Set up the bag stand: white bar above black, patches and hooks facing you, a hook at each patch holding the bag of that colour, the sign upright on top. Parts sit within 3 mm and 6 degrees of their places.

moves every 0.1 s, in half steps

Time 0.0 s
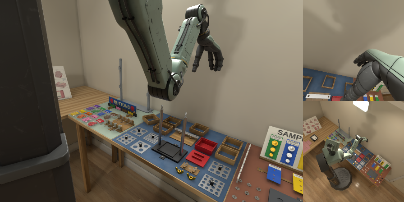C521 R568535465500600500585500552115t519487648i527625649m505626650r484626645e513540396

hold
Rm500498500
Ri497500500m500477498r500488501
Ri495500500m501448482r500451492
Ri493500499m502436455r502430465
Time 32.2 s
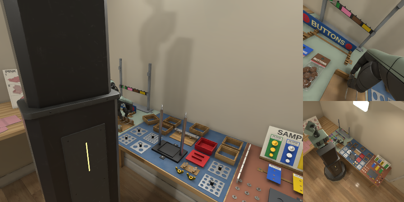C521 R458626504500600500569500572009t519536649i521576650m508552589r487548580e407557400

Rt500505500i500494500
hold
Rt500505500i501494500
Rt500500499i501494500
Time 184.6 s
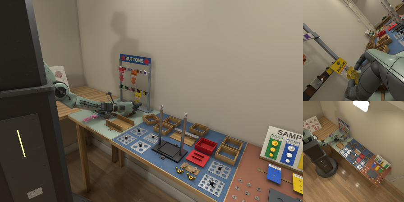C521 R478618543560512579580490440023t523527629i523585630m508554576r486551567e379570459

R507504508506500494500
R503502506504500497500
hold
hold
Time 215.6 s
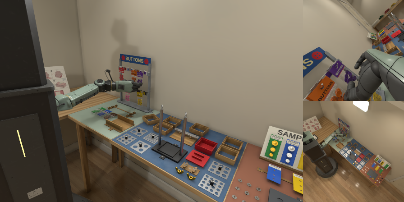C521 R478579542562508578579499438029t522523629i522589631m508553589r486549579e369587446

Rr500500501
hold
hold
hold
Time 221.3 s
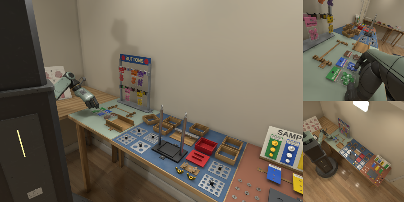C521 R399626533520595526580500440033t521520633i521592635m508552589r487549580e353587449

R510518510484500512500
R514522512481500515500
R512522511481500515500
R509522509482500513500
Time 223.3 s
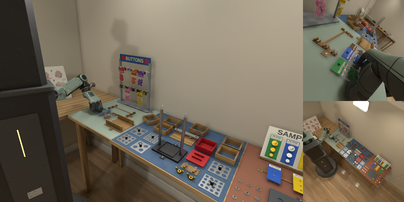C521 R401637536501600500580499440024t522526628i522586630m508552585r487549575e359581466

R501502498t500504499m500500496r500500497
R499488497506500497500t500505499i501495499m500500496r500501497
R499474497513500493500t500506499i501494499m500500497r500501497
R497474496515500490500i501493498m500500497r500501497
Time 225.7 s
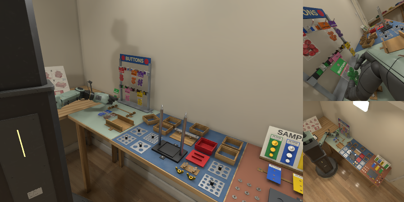C521 R431618563557536574579500439024t522526629i522586630m508554576r487551567e357585455

R507486508
R514478517501500498500
R519482524502500496500
R520494527505500496500
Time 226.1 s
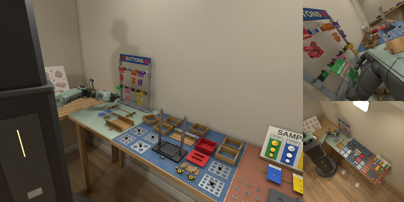C521 R434615566557535574579499439024t522526629i522586630m508554576r487551567e359584458

R516504520507500495500
R512506516507500495500
R508506511507500495500
R509506509508500493500
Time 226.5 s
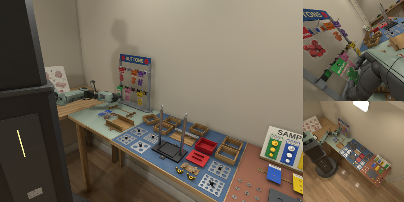C521 R437616570559527576579500439024t522526629i522586630m508554576r487551567e360582464

R509508509508500493500
R508506511507500495500
R507504508507500495500
R506504506507500495500
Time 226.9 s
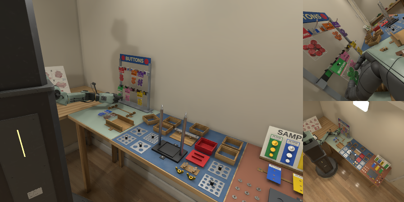C521 R439617572560521577579499439024t522526629i522586630m508554576r487551567e362580468

R507504508507500495500
R506504510507500495500
R505504507508500493500
R505504507508500493500
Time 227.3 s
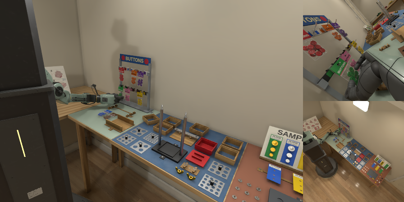C521 R440617574561513578579499439024t522526629i522586630m508554576r487551567e363576473

R507504508507500495500t499506498i501493497
R505502507505500496500
R503502504504500497500
hold
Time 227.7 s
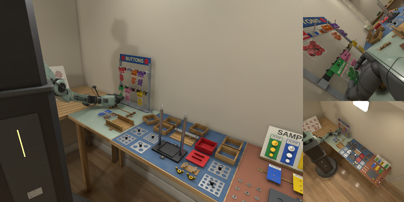C521 R441618576561507579579500439024t522526629i522586630m508554576r487551567e365573478

hold
hold
Rt500504499i501495498
Rt500501500i500498500
Rt500499500i500501500
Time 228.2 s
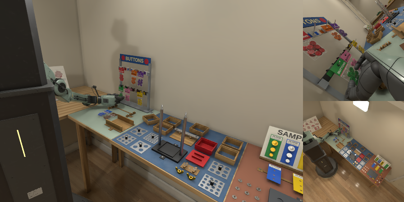C521 R441618576561507579579500439025t522526629i522586630m508554576r487551567e365573478

hold
Rt500499500i500502500
Rt500497500i500503500m500499503r500499503
Rm500498508r500499506
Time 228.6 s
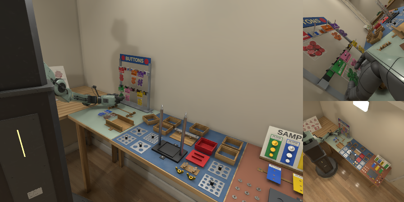C521 R441618576561507579579500439028t522524629i522588630m508553577r487551569e365573478

Rm500498509r500499506
Rm500500507r500499507
Rm500501506r500499506
R498500499r500499505
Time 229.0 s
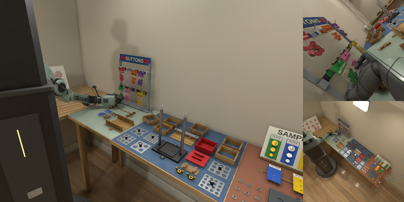C521 R441618576561507579579500439029t522523629i522589630m508552588r487549578e365573478

R495500493m500500503
R489500487
R488500484
R490500485
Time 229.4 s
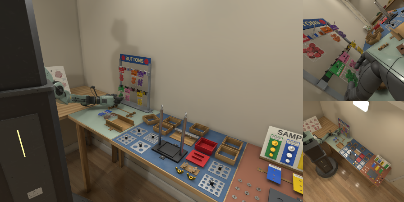C521 R439618573561507579579500439029t522523629i522589630m508552589r487549579e363576474

R493500492
hold
hold
hold
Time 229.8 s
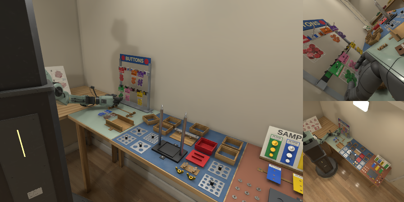C521 R439618572561507579579500439029t522523629i522589630m508552589r487549579e363577473

hold
hold
R500480500500502500500t500503500i500496500
R500460500499504502500t500507500i500493500
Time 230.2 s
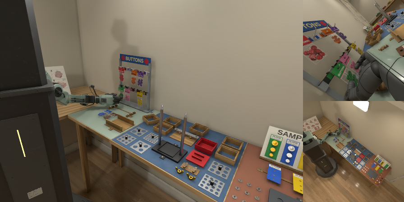C521 R439615572562507578579500438026t522524629i522587630m508552589r487549579e362577472

R501446503499504502500t500510500i500495500
R503442506499504502500t500504499i500495500
R511456513t500501499i500496500
R515476519t501500500
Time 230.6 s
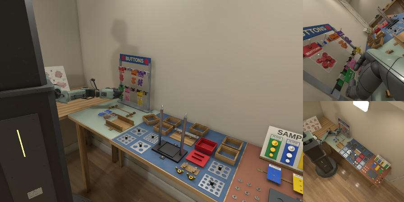C521 R440605574563509577577500436017t522530628i523581630m508552589r487549579e362579469

R515490519t500502500i500498500
R510496515t500501500
R508500511t500501499i501497499m500500499r500500499
R507500508t500501500i500499500m500501500r500500501
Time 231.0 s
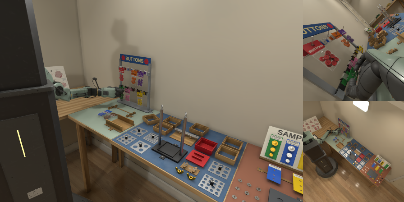C521 R443603578563509577577500436014t522532628i524578630m508552589r487549579e363576474

R504500505
Rt500503499i500498499m500500499r500500499
R500500500t501505498i501496498m500500496r500500496
Rt500503499i500497499
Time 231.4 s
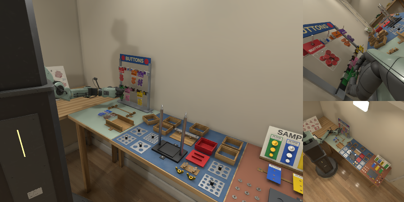C521 R443604578563509577577500436009t523536627i524575629m508553586r487549577e364575475

Rt500498501i500503501m500500502r500500502
Ri499504502m500500503
R497500496i499504501
R486500483t500495500i499505500m500500501
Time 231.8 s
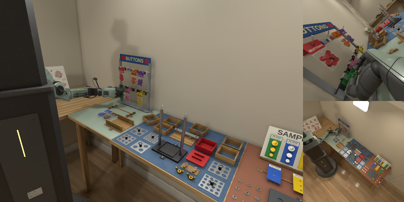C521 R443604578563509577577500436013t523534628i523579631m508553589r487549580e364576474

R476498469t500492501i499508500
R472498464500500500500t500490502i499510500
R474498465496502503500t498491505i498509504
R479500468488502509500
